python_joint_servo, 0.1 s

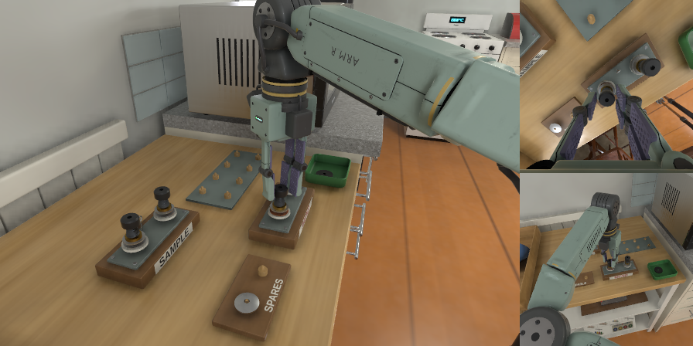R joints -62 105 76 99 72 101 1, 706 81 92, 0 0 -100, -67 -74 0, 32. Torso joints 598. Camera 620 544 369, 22 -85 -48, -97 -26 1
arm.servo_j([-1.080, 1.840, 1.326, 1.736, 1.258, 1.755, 0.011])
arm.gripper.move(0.032)
torso.move(0.598)

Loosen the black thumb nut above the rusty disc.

arm.servo_j([-1.076, 1.828, 1.321, 1.737, 1.267, 1.762, 0.522])
torso.move(0.599)
